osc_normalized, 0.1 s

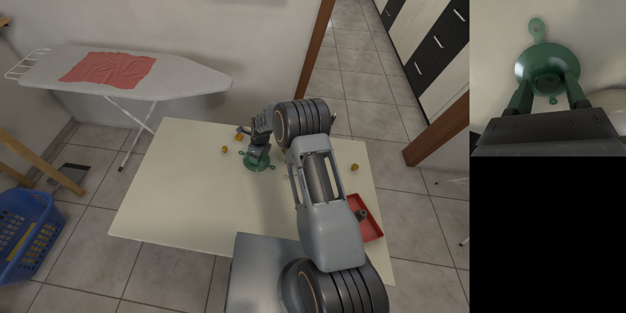R 553 161 38, 0 0 -100, 93 -36 0, 56. Base. Camera 11 177 812, 56 8 -83, 15 -99 0

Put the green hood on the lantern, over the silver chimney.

[0.001, 0.000, -0.012, 0.000, 0.000, 0.000, -0.20, 0.000, 0.000, 0.000]
